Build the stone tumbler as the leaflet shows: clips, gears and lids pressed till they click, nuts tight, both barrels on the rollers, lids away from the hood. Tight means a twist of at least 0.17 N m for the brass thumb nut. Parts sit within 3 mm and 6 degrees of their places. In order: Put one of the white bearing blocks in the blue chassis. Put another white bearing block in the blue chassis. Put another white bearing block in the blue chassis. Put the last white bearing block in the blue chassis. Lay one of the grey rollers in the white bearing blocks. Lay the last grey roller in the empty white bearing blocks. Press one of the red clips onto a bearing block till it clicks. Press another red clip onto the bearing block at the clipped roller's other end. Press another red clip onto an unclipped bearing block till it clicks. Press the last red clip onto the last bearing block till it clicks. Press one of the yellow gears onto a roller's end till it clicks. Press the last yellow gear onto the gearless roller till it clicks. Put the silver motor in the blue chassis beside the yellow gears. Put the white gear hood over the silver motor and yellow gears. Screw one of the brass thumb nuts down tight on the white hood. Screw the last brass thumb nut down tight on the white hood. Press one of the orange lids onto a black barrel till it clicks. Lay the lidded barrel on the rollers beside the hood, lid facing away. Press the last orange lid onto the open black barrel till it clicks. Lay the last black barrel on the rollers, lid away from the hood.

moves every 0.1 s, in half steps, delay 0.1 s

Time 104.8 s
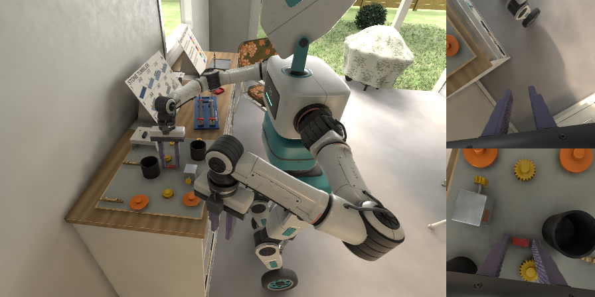C540 R448685437500598479400500501046e487622515 L501647339500600500585500448032e567601313

hold
R500500500502500501460
R500500500500500500460
R500500500500500500460
hold
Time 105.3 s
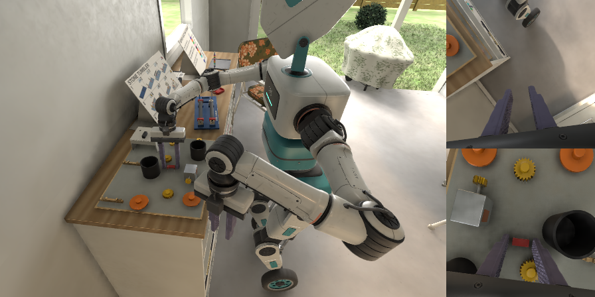C540 R448685437500598479400500501040e487622515 L501647339500600500585500448032e567601313

R500500500500500500469
hold
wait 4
R502482507
R505464516
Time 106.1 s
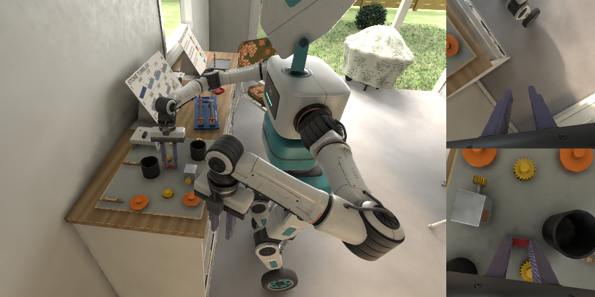C540 R448684438500598479400500501031e487621515 L501647339500600500585500448032e567601313

R510452536500498500500
R519450558
R524454577
R527462586501498498500
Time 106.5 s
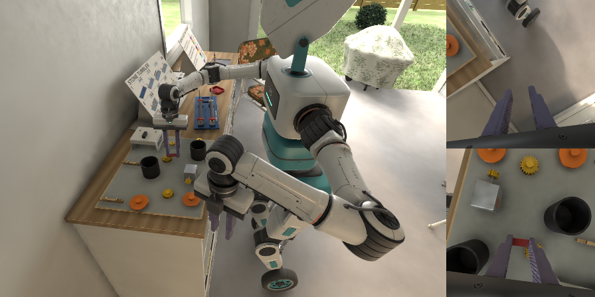C540 R451673449499598479400499501031e489618528 L501647339500600500585500447032e567601313

R529472593
R529478596501498498500
R531482597500498497500
R531486597500498497500
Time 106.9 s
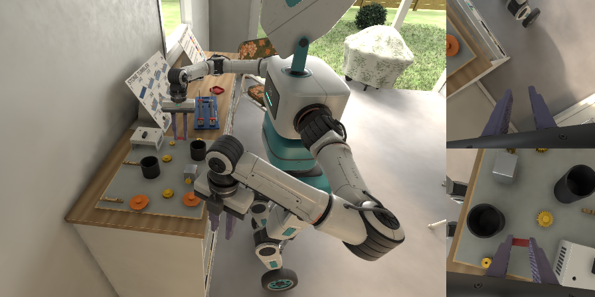C540 R457668470499598479400499499031e496616547 L501647339500600500585500448032e567601313

R531488597
R531490597501498498500
R531492597
R531494597501498498500
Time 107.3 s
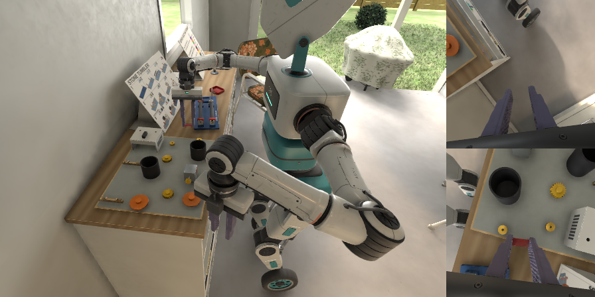C540 R464665492500598479400499498031e508615565 L501647339500600500585500448032e567601313

R530494599
R530496599501498498500
R529498596
R529500596501498498500
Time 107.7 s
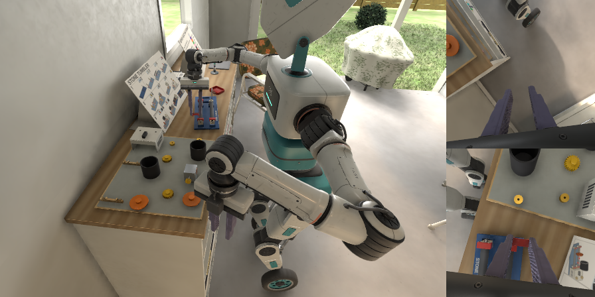C540 R470664513500598479400499497031e524612578 L501647339500600500585500448032e567601313

R531500597
R530500599500498500500
R530502599
R529504596501498498500
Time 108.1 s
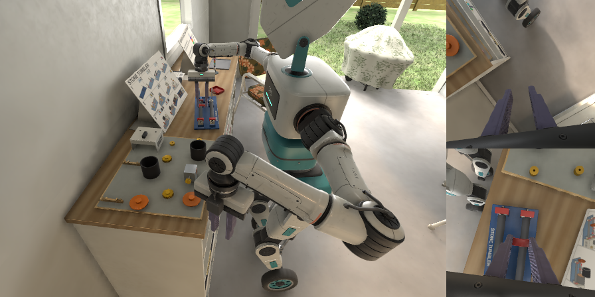C540 R477664535500598479400499496031e542608585 L501647339500600500585500448032e567601313

R529508596
R529512596501498498500
R526516591
R523520578
